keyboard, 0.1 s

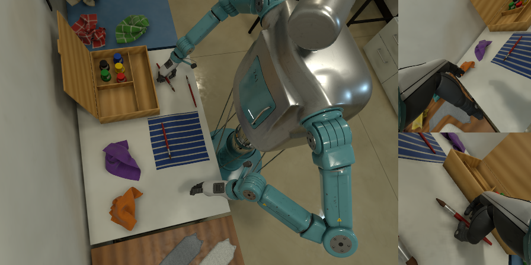R -11 1271 783, 0 100 0, -85 0 -52, 11, tips 18 28 106, 18 65 108, 6 44 74. L 166 1032 178, 1 100 1, 100 -1 -2, 96, tips 15 12 123, 21 -106 124, 4 -106 125. Base. Camera 1275, 11 92 36, 99 -12 0

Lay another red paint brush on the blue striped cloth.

R> f1
